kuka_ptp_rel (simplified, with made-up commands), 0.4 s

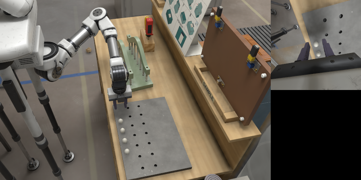R joints -42 108 90 134 77 78 0, 549 -147 108, 0 1 -100, 100 0 0, 40. Torso joints 632. Camera 448 -966 1079, 15 68 -72, 98 -21 0

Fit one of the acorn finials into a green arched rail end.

PTP_REL {A1 6.91, A2 -1.87, A3 5.20, A4 -1.32, A5 4.37, A6 -2.41, A7 -4.67}
